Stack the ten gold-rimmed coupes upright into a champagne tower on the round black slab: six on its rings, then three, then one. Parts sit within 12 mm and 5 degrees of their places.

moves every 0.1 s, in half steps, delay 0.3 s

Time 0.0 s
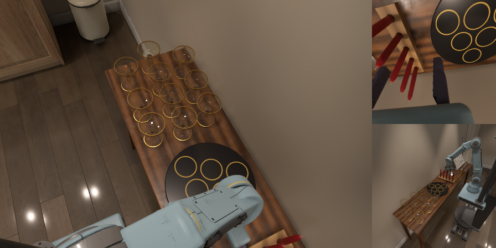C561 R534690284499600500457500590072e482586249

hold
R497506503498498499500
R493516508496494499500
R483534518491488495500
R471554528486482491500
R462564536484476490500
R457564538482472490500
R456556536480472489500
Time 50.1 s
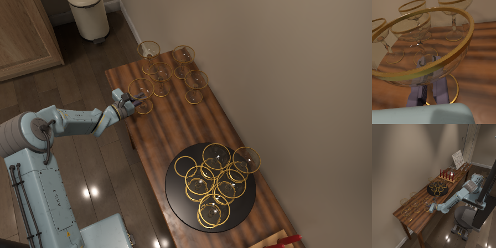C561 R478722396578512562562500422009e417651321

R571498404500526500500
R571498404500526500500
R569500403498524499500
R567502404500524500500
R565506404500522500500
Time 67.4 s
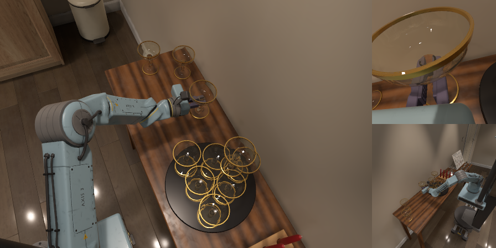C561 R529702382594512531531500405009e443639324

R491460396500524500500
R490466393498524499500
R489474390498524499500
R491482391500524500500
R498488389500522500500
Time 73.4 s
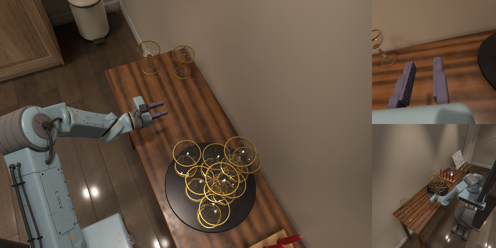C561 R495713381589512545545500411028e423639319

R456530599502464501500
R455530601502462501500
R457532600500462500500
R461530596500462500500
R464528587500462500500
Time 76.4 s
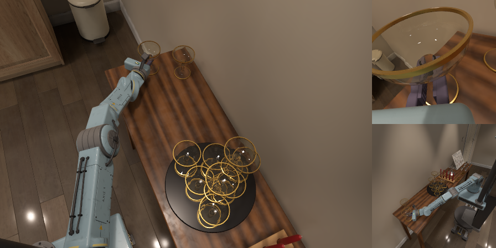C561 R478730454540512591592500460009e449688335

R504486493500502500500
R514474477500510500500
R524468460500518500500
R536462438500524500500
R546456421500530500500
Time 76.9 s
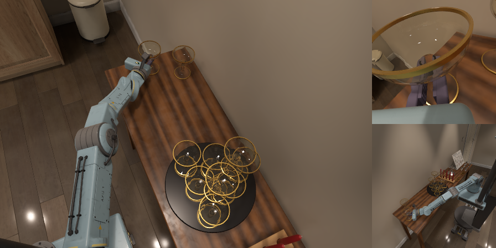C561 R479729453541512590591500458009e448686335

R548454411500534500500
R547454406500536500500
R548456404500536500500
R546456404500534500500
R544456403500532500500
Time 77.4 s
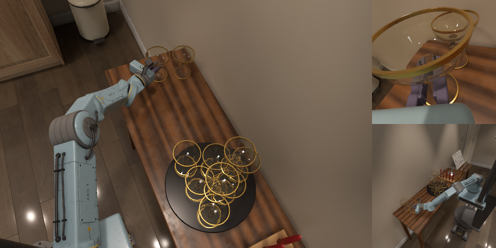C561 R490718434562512577578500437009e439665332

R542456402500532500500
R540458402500530500500
R538460401500530500500
R537460398500530500500
R536462400500528500500
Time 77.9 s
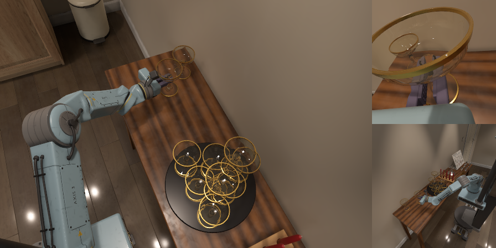C561 R501706408582512556556500417009e433646325

R537464398500526500500
R536466396500526500500
R536468396500526500500
R538472397500526500500
R538480397500524500500
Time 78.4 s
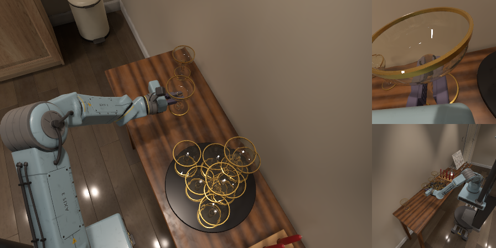C561 R511696380593512534534500406009e432631317

R536484396500522500500
R538492395500522500500
R538500395500520500500
R534508406500516500500
R529512415500514500500
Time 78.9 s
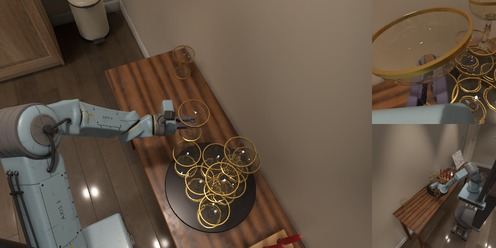C561 R520690352598512513514500401009e434620310

R520512441500510500500
R512508466
R505504485500502500500
hold
R500500500
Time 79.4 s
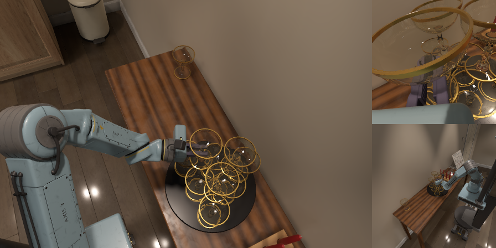C561 R528692331599512502502500400009e438617308

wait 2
R500504500
R500508500
R501510503
R499512502
R500510500
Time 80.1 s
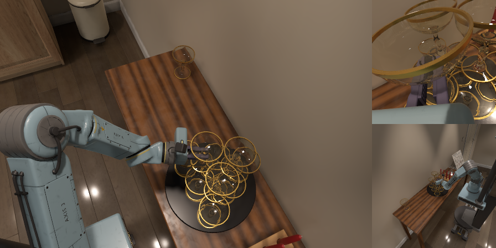C561 R528693329599512501501500400009e438618309

R500508500
hold
hold
hold
R500500500500500500500
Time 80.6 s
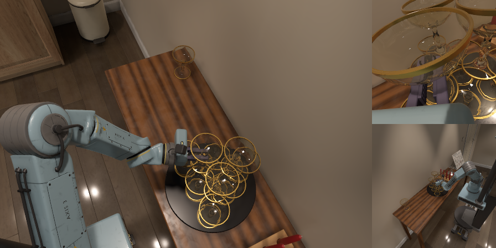C561 R528696330599512501501500400009e439620311

hold
hold
hold
R500500500500500500510
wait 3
R501500498500500500509
R499502496
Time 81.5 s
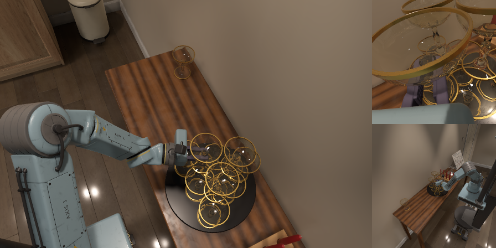C561 R528696330599512501501500400019e438620311

R496504494
R485504495
R475502500
R474502508
R478506522500496500500
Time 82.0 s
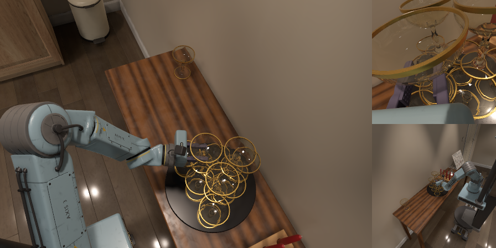C561 R528696329599512501501500400028e438620311

R477512547500490500500
R475518574500484500500
R475526593500480500500
R475528604500476500500
R476530606500474500500
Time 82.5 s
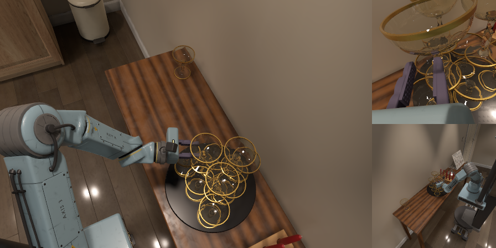C561 R522698334599512504504500400028e434621311

R478532607500472500500
R480534607500470500500
R480534607500470500500
R480536607500468500500
R479538609502466501500
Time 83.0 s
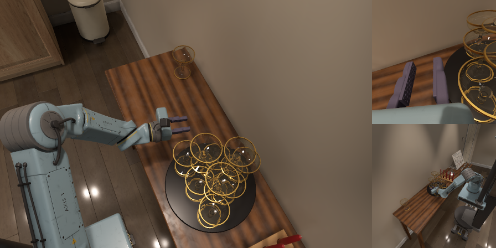C561 R515706362596512526526500403028e432632318

R480538607500466500500
R481538605500468500500
R483538606500468500500
R483538606500468500500
R483538606500468500500
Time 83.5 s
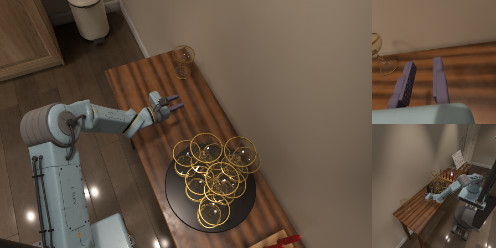C561 R510716391584512553553500415028e434645325

R483536604500470500500
R487532595500474500500
R490526579500480500500
R495516553500486500500
R500508532
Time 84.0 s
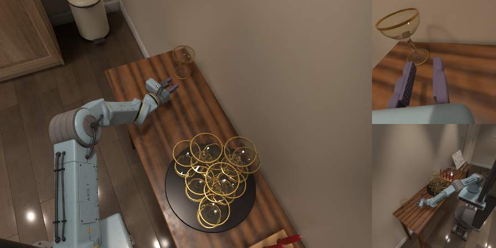C561 R505726420566512574574499433028e442662332

R502502513
hold
hold
R518500527502498501500
R536500555
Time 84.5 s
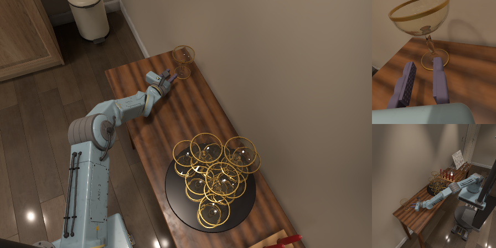C561 R503731433559512580581499441028e448672335

R545502560
R537498553
R529498544
R519500532
R507498517
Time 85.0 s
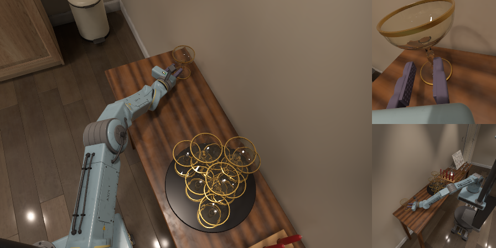C561 R510731442558512581581500442028e457681336

R502500507
R501500503
hold
R500500500500500500472
hold
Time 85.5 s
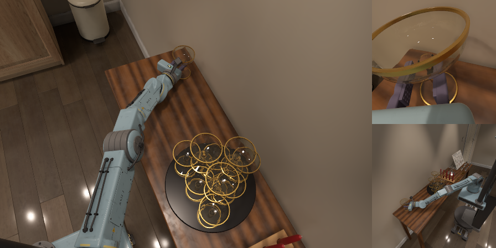C561 R514731449558512581581500442028e467692335

R499500502
hold
hold
hold
hold
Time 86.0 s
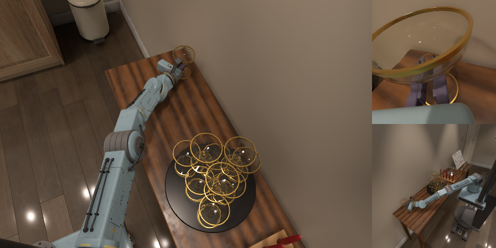C561 R514731449558512581581500442010e467693335

hold
R500488500
R501472496
R503448486500504500500
R507432473500508500500
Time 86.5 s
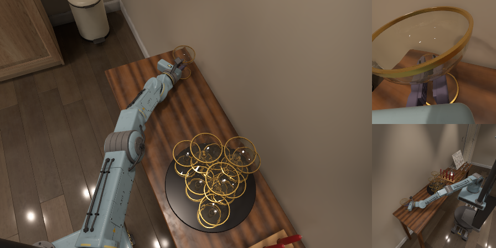C561 R514731449558512581581500442009e467693335

R514422452500514500500
R521424431499520502500e466380488
R523432419499524502500e469388481
R526438412500526500500e470402477
R525444409500528500500
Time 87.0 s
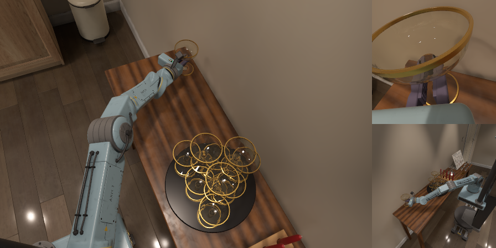C561 R516714442563512576577500436009e460673335

R525448407500528500500
R526448405500530500500
R525448403500530500500
R525446403498530499500
R524446407497530501500
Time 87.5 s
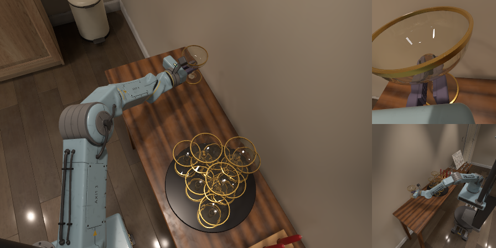C561 R523698417580512559560500420009e452647329

R524444407500532500500
R522444406500532500500
R522444406500530500500
R522442406500530500500
R519442407500530500500
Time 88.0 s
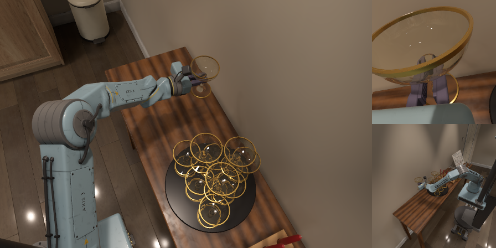C561 R529683392593512535536500407009e447629319

R519444407500530500500
R519448403500530500500
R517452400500530500500
R515460400499528502500
R515468395499524502500
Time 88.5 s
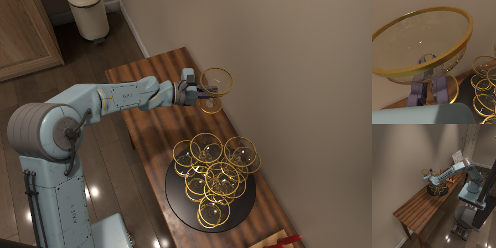C561 R534668366599512509509500400009e446615308

R514482393500522500500
R513496394498518499500
R512508405498514499500
R508514416500512500500
R506512441500508500500
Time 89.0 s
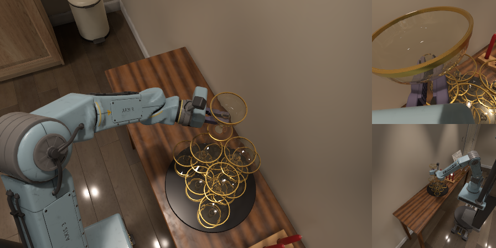C561 R538659338598512487487500401009e446604296

R502508463500504500500
R501504484
hold
hold
hold
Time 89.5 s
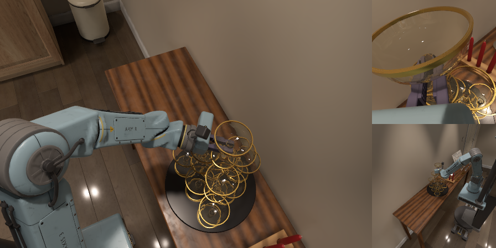C561 R540662321597512480480500402009e448599290

R500502500
R500506500
R500508500
R500510500
R500510500
R500510500
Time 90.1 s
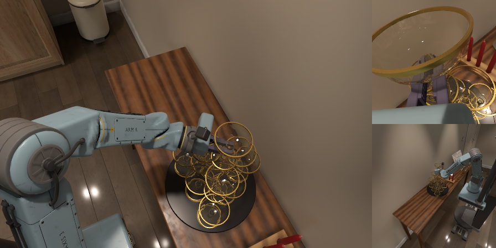C561 R540663321597512480480500402009e448599290

R500508500
hold
hold
R500500500
hold
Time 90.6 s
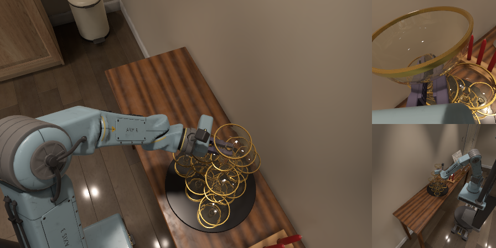C561 R540665321597512480480500402009e448601292

hold
hold
R500500500500500500510
hold
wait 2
R501500498500500500509
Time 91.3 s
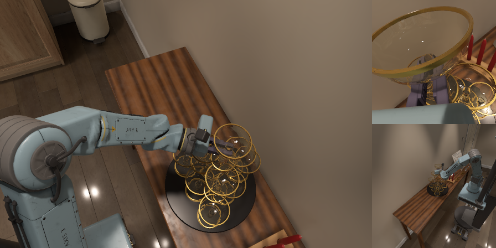C561 R540665321597512480480500402012e448601292

R499502496
R496504494
R485502499
R473500505
R454500510
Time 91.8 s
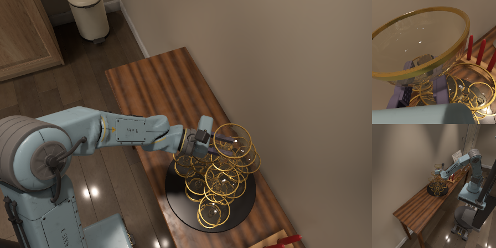C561 R540666320597512480480500402028e448601292

R437498512
R420494517
R411492518500500500540
R407494519500502500540
R412494516500502500540
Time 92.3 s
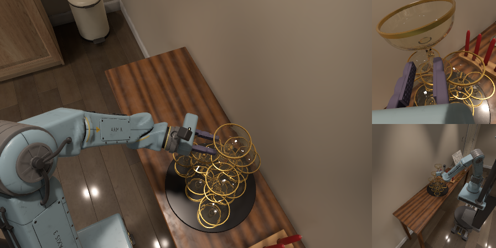C561 R528665322597512480480500402028e443600290

R423496516500500500533
R441496512
R461498510
R477498505
hold
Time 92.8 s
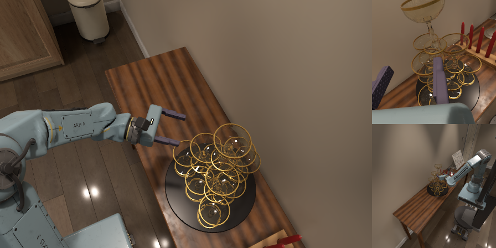C561 R505664327597512480480500402068e432599285

hold
R502500501
hold
hold
R500500500
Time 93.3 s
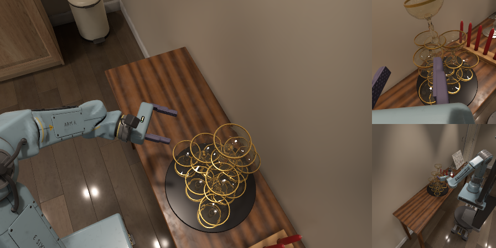C561 R500663328597512480480500402072e430599284

hold
hold
hold
hold
hold
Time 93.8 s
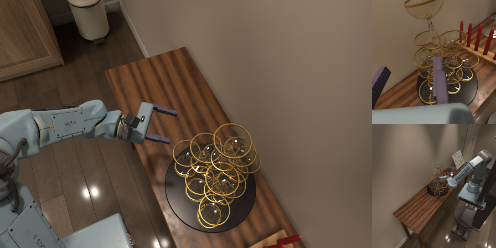C561 R500663328597512480480500402072e430599284

hold
hold
hold
hold
hold
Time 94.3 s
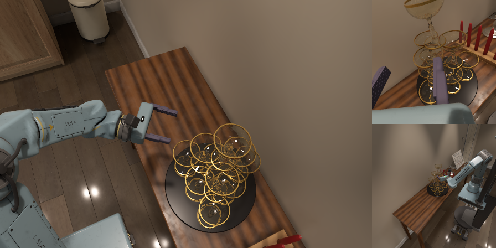C561 R500663328597512480480500402072e430599284

done
